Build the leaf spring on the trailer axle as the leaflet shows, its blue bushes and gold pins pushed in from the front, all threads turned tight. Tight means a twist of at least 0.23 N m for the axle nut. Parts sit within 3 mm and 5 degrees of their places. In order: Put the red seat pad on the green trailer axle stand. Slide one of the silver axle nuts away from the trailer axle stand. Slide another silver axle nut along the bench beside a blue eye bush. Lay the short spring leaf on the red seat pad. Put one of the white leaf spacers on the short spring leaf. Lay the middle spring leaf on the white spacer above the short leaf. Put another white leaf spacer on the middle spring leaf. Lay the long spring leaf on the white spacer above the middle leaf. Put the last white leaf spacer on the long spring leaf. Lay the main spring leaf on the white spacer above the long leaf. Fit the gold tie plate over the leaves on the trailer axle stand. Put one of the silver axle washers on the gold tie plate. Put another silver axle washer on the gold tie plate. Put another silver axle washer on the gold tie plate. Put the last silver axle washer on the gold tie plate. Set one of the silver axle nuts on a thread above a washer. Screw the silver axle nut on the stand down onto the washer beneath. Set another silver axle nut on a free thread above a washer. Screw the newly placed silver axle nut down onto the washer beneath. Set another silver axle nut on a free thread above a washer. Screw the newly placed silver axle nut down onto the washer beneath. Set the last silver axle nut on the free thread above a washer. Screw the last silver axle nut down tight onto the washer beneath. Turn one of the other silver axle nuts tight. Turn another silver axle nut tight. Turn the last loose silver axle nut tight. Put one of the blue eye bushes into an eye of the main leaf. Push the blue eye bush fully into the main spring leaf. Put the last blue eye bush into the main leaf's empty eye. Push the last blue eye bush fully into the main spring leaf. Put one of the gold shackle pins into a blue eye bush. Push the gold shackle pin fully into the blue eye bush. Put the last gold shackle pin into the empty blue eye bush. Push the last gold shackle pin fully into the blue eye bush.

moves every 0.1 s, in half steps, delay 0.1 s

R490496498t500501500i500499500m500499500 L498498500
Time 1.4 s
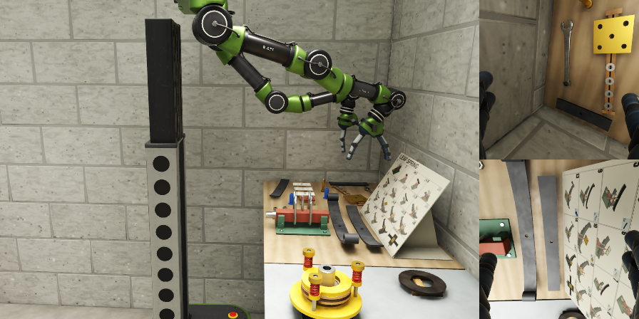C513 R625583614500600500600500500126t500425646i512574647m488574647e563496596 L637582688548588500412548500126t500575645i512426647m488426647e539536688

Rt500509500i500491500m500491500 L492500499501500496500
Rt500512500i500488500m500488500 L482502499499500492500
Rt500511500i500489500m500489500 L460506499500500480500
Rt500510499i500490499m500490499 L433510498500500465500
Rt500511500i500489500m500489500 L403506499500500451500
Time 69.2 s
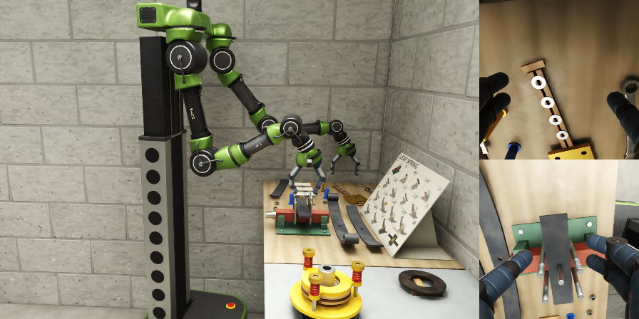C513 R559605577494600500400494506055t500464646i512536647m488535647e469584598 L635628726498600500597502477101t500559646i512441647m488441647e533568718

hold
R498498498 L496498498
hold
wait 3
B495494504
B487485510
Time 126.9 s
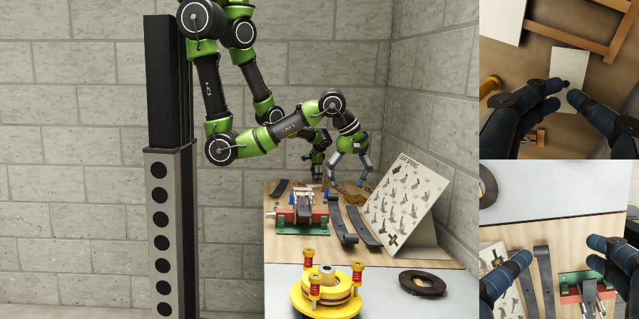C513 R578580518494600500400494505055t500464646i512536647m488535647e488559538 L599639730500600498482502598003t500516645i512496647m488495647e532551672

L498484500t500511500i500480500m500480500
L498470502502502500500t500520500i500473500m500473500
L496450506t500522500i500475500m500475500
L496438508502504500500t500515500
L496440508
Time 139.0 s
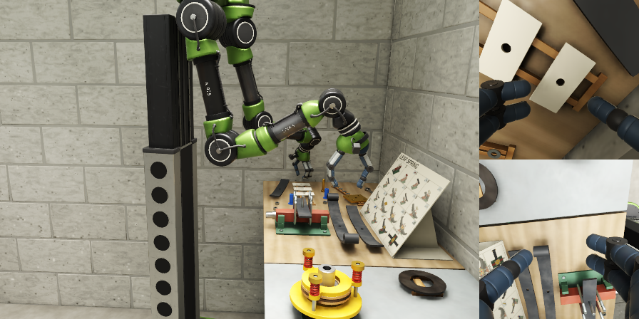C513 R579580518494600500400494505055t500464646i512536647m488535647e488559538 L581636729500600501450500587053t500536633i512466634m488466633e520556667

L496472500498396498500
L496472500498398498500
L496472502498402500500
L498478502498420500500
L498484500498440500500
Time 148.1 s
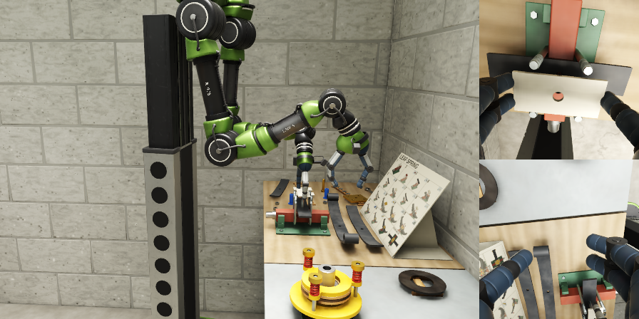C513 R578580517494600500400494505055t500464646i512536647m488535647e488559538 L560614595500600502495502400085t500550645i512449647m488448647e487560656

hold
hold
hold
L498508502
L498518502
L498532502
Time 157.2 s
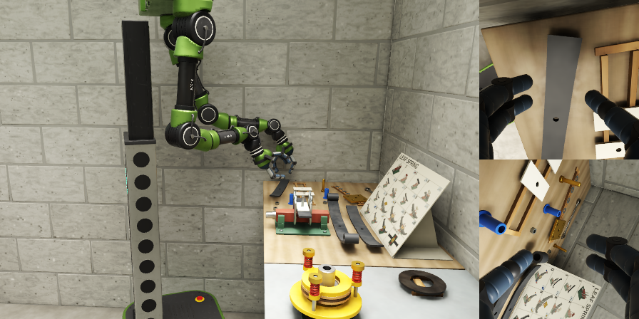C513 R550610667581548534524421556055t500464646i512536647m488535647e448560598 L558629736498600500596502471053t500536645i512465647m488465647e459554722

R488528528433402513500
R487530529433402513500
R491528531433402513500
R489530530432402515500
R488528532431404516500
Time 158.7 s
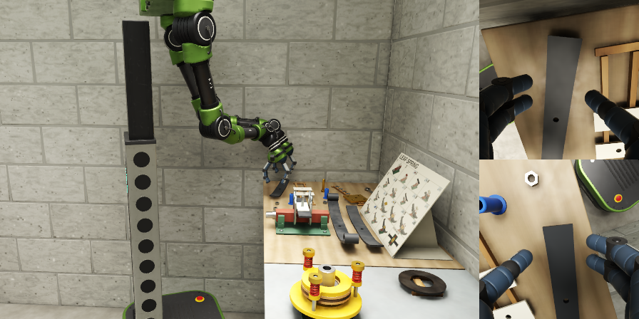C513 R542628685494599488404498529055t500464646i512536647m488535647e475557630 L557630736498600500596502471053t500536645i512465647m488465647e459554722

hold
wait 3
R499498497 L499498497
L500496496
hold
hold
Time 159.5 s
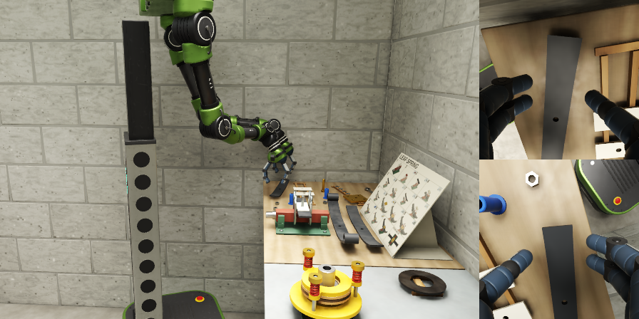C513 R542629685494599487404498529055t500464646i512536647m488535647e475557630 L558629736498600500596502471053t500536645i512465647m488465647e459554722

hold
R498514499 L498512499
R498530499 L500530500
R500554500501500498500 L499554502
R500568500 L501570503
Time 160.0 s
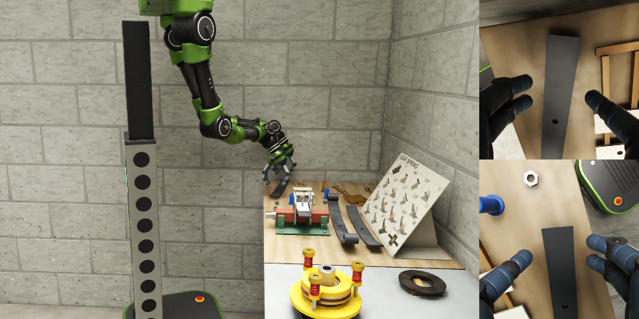C513 R542632685494599487404498529055t500464646i512536647m488535647e476557631 L558632736498600500596502471053t500536645i512465647m488465647e460554722

R500570500 L499572502502498501500
R498560499 L500560500
R498544499 L496544498
R498528499 L496528498501500498500
R496514498500502500500 L496514498
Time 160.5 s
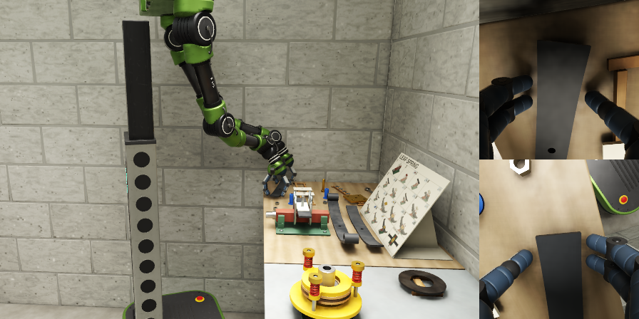C513 R543644685494599487404498529055t500464646i512536647m488535647e479555634 L558645736497600501596503472053t500536645i512465647m488465647e466551724

L496506498t500501500
R498502499
Rt500505500i500496500m500496500 Lt500496500i500504500m500504500
Ri500495500m500495500 Li500505500m500505500
Rt500505500i500495500 Li500505500
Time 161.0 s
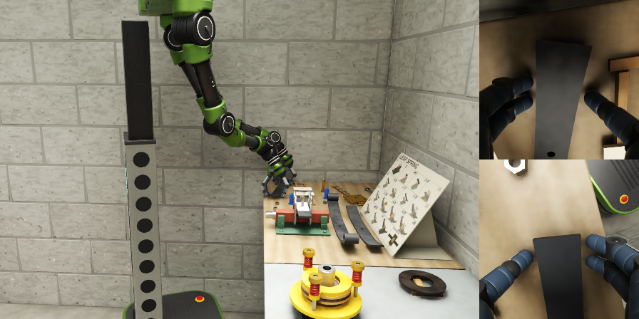C513 R542645685494599487404498529052t500465646i512534647m488534647e479555635 L558646736499600501596501472051t500534645i512467647m488466647e467551724

Rt500505500i500495500m500495500 Lt500496500i500505500m500505500
Rt500506500i500495500m500495500 Lt500496500i500499500m500505500
Ri500499500m500495500 Li500499500m500505500
Rt500503500m500495500 Lt500496501m500501500
Rt500501500i500501500m500499500 Lt500496501
Rt500517495i500487497m500488497 Lt500495500m500499500
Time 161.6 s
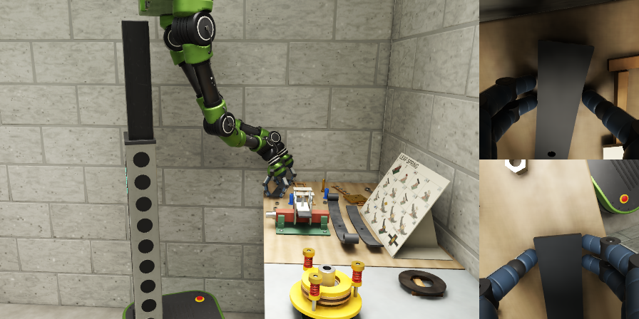C513 R542645685494599488404498529043t500470646i512530647m488530647e479555635 L559646736499600501596501472045t500532645i512468647m488470647e467551724

Rt500532487i500475492m500476493 Lt500495500
Rt500541478i500466487m500467487 Lt500494500
Rt500539479
Rt500538480i500465487m500467488 Lt500493498i500505499m500506499
Lt500477491i500518495m500518495
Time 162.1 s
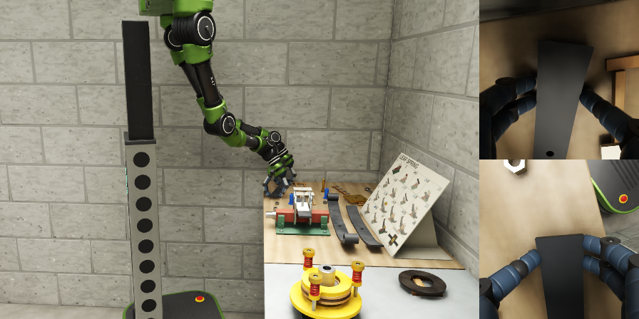C513 R542646685494599488405497530038t500474644i512529646m488529646e479555635 L559646736499600501596501472044t500530646i512468647m488469647e467551724

Lt500464483i500529491m500530490
Lt500461480i500531489m500533488
Li500532488m500533487
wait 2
R498492499 L494496499
R498484499 L494486499
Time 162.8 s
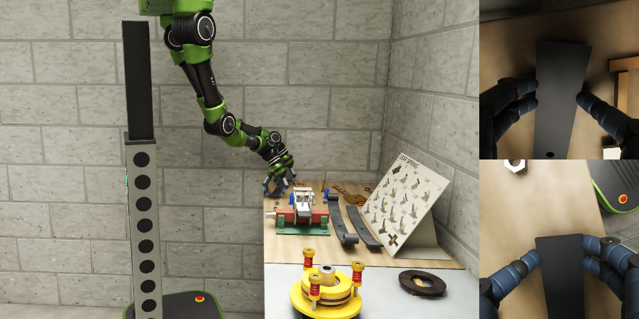C513 R542646685493599488404497529038t500474644i512529646m488529646e479555635 L558646736498600501596502472038t500526644i512471646m488471646e467551724

R498466499 L496468500
R500450496 L497452496t500469484i500530489m500528490
R505436487t500537482i500465486m500466487 L507432486
R511426470 L515422470500502500500
R525418446501504498500 L531414444500504500500
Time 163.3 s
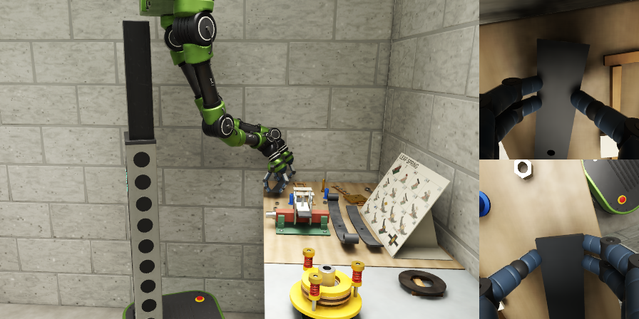C513 R543639685494599487404498529038t500474644i512529647m488529646e477556633 L558640736498600501596502472028t500520642i512475645m488475646e463553723

R537414422500506500500 L545412420500506500500
R547412403500508500500 L560410400500506500500
R552412394500508500500 L565410390500506500500
R554412390500508500500 L567410386500508500500
R551414391500508500500 L564410387501508498500
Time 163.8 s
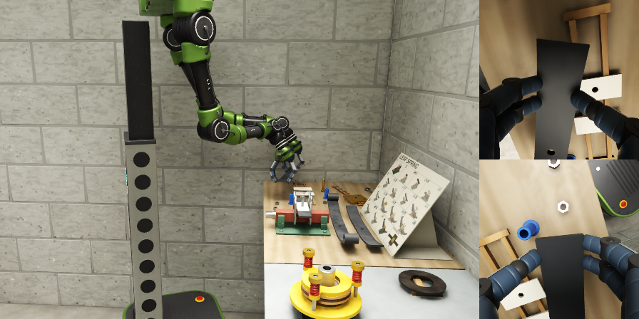C513 R551622669494599488406498533038t500474644i512529646m488529646e474559623 L568623720497600501595503469028t500520642i512475646m488475646e467551718

R548416397 L562414392499508497500m500529488
R545422404498506499500 L555420400
R536438424 L544434422498504499500
R525454447498504499500 L530452446
R512474472 L515472471500502500500
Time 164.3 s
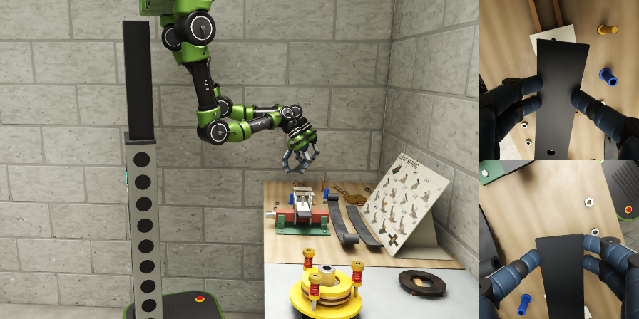C513 R561605648494599488407498537038t500474644i512529646m488529646e474559618 L581606698498600501593502464028t500520642i512475646m488475646e479544710

R503486490500502500500
hold
hold
hold
hold
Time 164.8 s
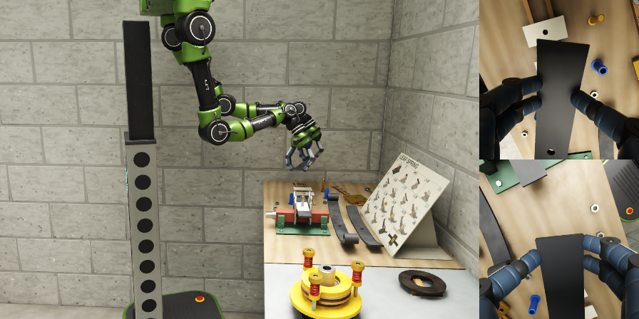C513 R563603645493599488407498538038t500474644i512529646m488529646e474559618 L583603695498600501593503463028t500520642i512475646m488475646e482542709

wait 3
L495496502
hold
hold
Rt500536482m500465486 L497496501
hold
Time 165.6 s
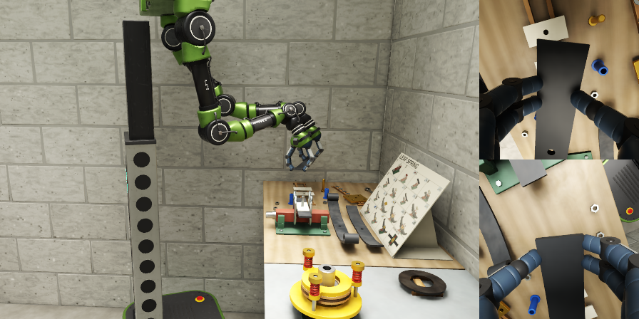C513 R563603645493599488407498538038t500474644i512529646m488529646e474559618 L583603695498600501593503464028t500520642i512475646m488475646e481542709

hold
B499498501
B497493503
B493485506
B489477509
B485469513
B482462516
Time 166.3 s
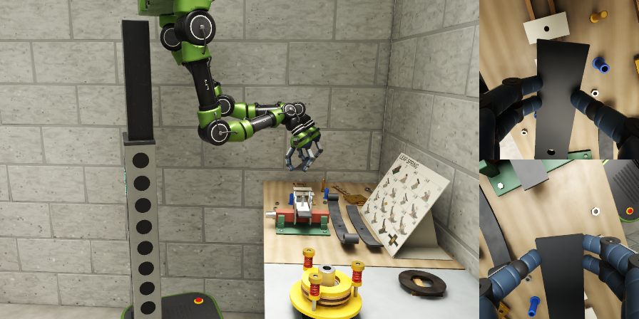C513 R563603643494599487407499536038t500474644i512529646m488529646e474559613 L582603693498600501594502465028t500520642i512475646m488475646e480542704

B479456518
B476450521
B474445523
B472441525
B471438526
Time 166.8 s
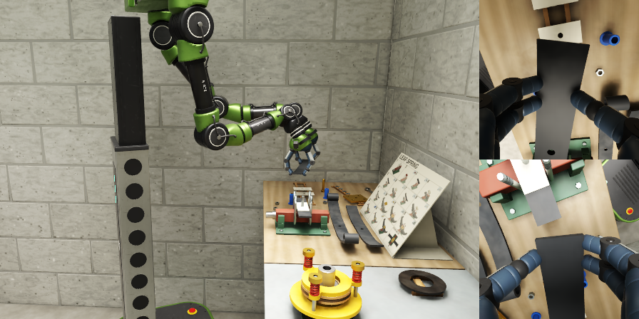C513 R560603626494599487405499530038t500474644i512529646m488529646e474559591 L576603677498600501596503471028t500520642i512475646m488475646e473542682

B469435528
B469433529
B468432529
B469432528
B469433528
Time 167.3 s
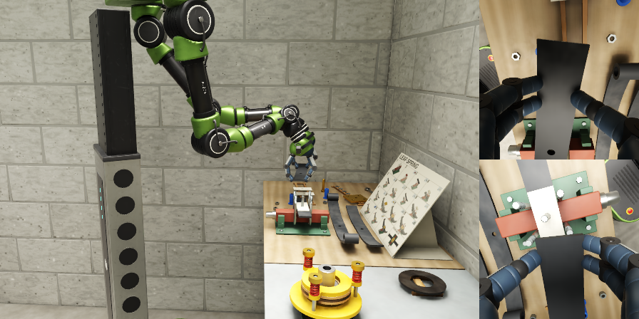C513 R558602602496599487402499520038t500474644i512529646m488529646e476559560 L569603655498600501598502481028t500520642i512475646m488475646e466542650

Rt500536483i500464485 B470436527
B471440526
B473444524
B476448522
B478454519
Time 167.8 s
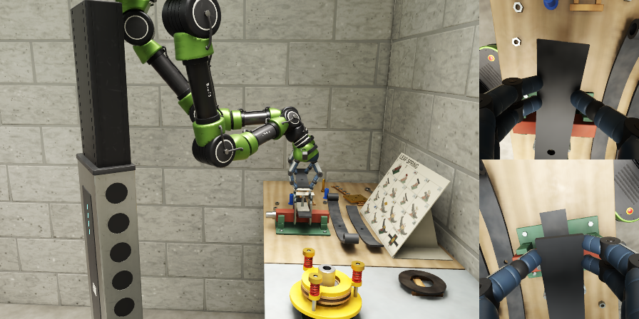C513 R558603580497599487401498511038t500474644i512529646m488529646e481559530 L564603633497600501600503490028t500520642i512475646m488475646e462542619

B481461517
B484468514
B488475511
B492483507
B495491504
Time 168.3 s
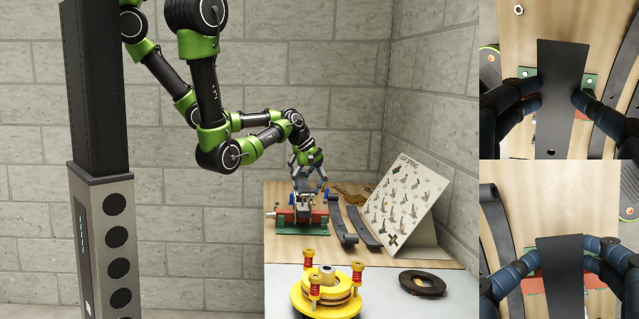C513 R560603566498599487400498505038t500474644i512529646m488529646e485559512 L562603620497600501600503496028t500520642i512475646m488475646e462542600

hold
hold
hold
hold
hold
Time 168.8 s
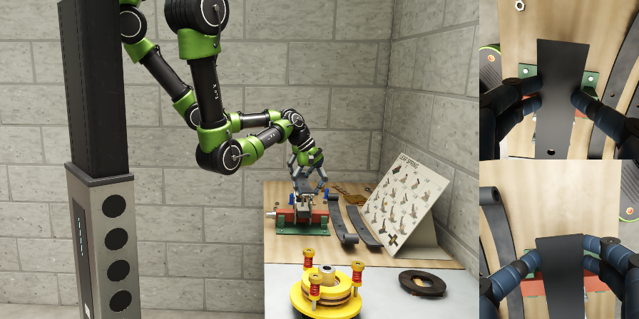C513 R560603566498599486400498505038t500474644i512529646m488529646e485559510 L562603619497600500600503497028t500520642i512475646m488475646e461542598

hold
R493494496500500500500 L493494496
R490492498 L489494497499500499500
R490492498
Rt500535484m500465485
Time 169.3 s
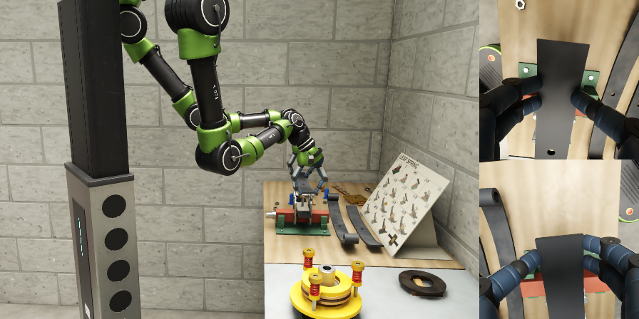C513 R559602565498599486400498504038t500474644i512529646m488529646e485559510 L562603618497600500600503497028t500520642i512475646m488475646e461543598

hold
hold
hold
hold
hold
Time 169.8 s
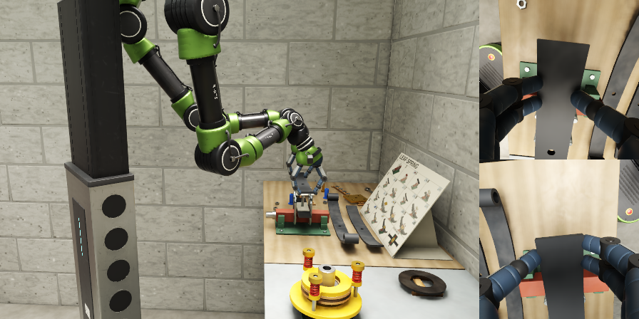C513 R559602565498599486400499504038t500474644i512529646m488529646e485559509 L561603618498600500600502497028t500520642i512475646m488475646e460543598

R493496501 L496494501
hold
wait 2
R497496500501500501500
hold
hold
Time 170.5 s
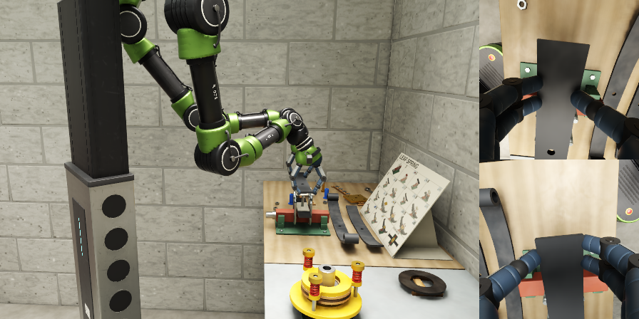C513 R558602565498599486400499504038t500474644i512529646m488529646e485559509 L561603619498600500600502497028t500520642i512475646m488475646e460543598

R499504499 L499502499
R499514499 L500512497
R499530499499502501500 L503528497
R500540500 L503540497500502497500
R500542500 L501542499
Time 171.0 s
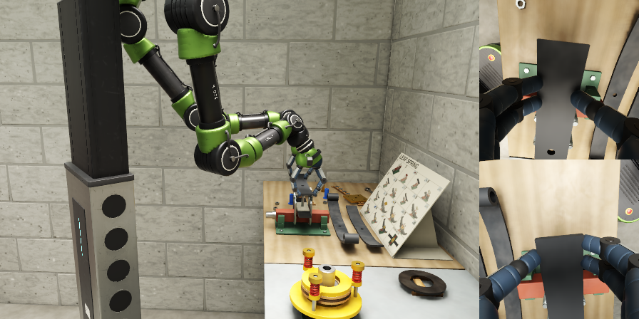C513 R559604565498599486400498504038t500474644i512529646m488529646e485559509 L561605619497600500600503496028t500520642i512475646m488475646e461543598

R499538499 L499538499
R497526500 L497526500
R496516498 L496516498
R497506500503500500500
hold
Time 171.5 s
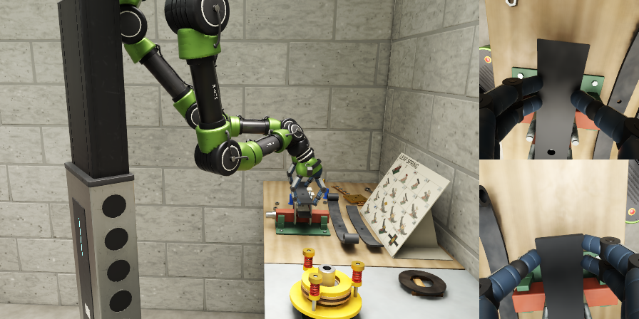C513 R559612565497599486400498505038t500474644i512529646m488529646e485559509 L562613619498600500600502496028t500521642i512476646m488475646e462542598

hold
hold
R497502500 L499504499500500500500
R497508500500500503500 L499514499501500501500
R499522499501500504500 L499528499504500504500
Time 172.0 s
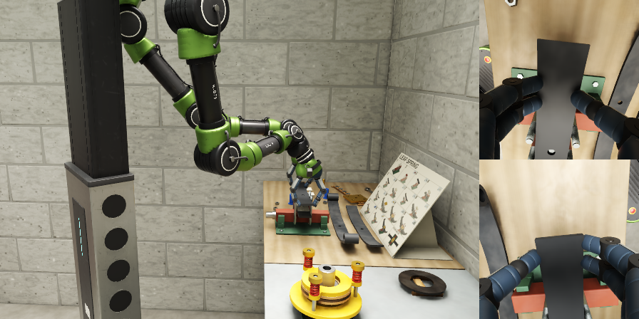C513 R559613565498599487400498505038t500474644i512529646m488529646e484559509 L562614619498600500600502496028t500521642i512476646m488475646e462542598

R499530499503500506500 L499536496507498504500
R499538499505500506500 L497536497507498504500
R497538497505500506500 L497528497
R497532497 L497516497501500501500
R497522497504500504500
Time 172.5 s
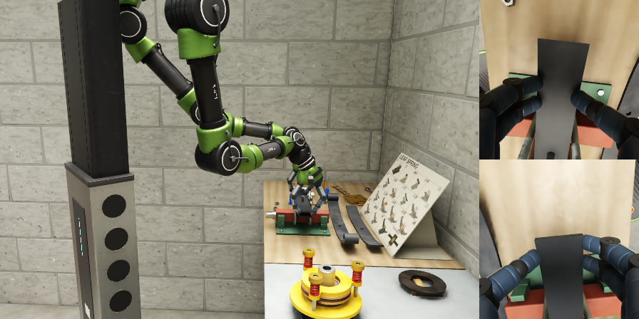C513 R559620565494599488400495505038t500474644i512529646m488529646e485559509 L562621618494600503600506496028t500520642i512476646m488475646e466538598

hold
R499504499
hold
hold
hold
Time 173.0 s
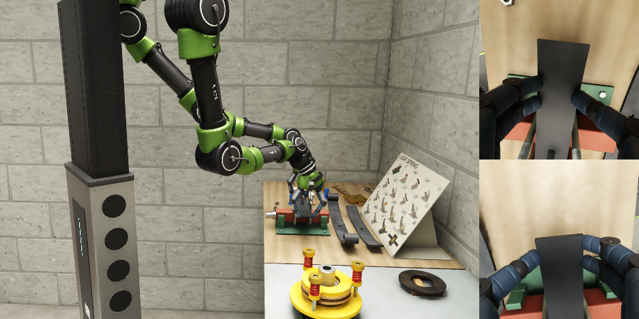C513 R559623565493599490400493505038t500474644i512529646m488529646e485559509 L562622618494600504600507496028t500521642i512476646m488476646e468537598

R497498500500500500500t500527490i500472490m500473490 L497500500500500500500m500528488
Rt500510498i500490498m500490498 Lt500479491i500519494m500519493
Rt500499500i500501500m500501500 Lt500499500i500503499m500503498
Rt500498500i500502500m500502500 L496500498t500514503i500491501m500491500
Rt500498500i500503500m500503500 Lt500517503i500489501m500489500
R499500499t500497500i500504500m500504500 Lt500519503i500488501m500488501
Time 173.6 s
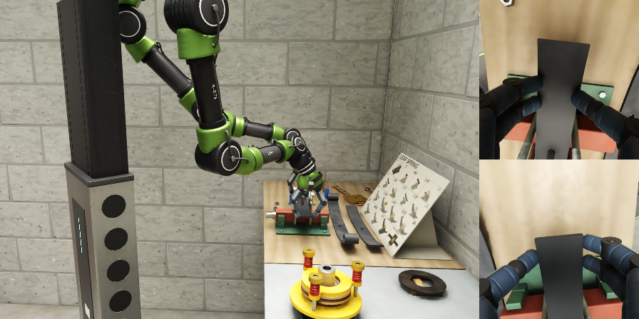C513 R559623565493599490400494505043t500471645i512531647m488531647e485559509 L562622618494600504600507496029t500522643i512475646m488475645e468537598

Rt500494500i500504500m500504500 Lt500509501i500494500m500494501
Rt500494500i500502500 Lt500501500i500498500m500498500
Ri500501500m500501500
hold
Rt500499501 L497496500
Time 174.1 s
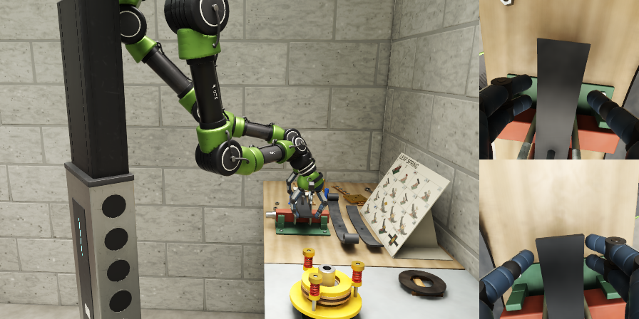C513 R559623565493599490400493505053t500465645i512535647m488535647e485559509 L562622618493600504600507496055t500537645i512464647m488465646e468537598

R497494500 L497488500
R497488500 L497474500
R497468500 L497448500
R497446500 L493424504
R497424500 L473418515500496500500
